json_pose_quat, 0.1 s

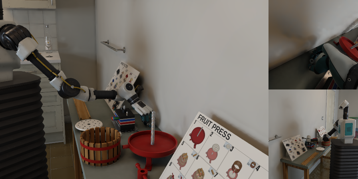R 516 -585 17, 17 -8 -98, 3 -100 9, 24, tips 15 27 124, 24 66 126, 7 66 125, -10 40 66, -21 39 59. Base. Camera -539 -1436 596, 71 65 -27, 68 -74 1
{"arm": {"position": [0.516, -0.585, 0.017], "rotation": [0.041, 0.995, 0.017, 0.087], "gripper": 0.024, "thumb": [0.015, 0.027, 0.124], "index": [0.024, 0.066, 0.126], "middle": [0.007, 0.066, 0.125], "ring": [-0.010, 0.040, 0.066], "little": [-0.021, 0.039, 0.059]}, "base": [0.000, 0.000, 0.000]}

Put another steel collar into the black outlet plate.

{"arm": {"position": [0.515, -0.585, 0.015], "rotation": [0.042, 0.995, 0.017, 0.086], "gripper": 0.009, "thumb": [0.016, 0.038, 0.121], "index": [0.023, 0.060, 0.124], "middle": [0.006, 0.061, 0.123], "ring": [-0.010, 0.040, 0.063], "little": [-0.020, 0.039, 0.056]}}
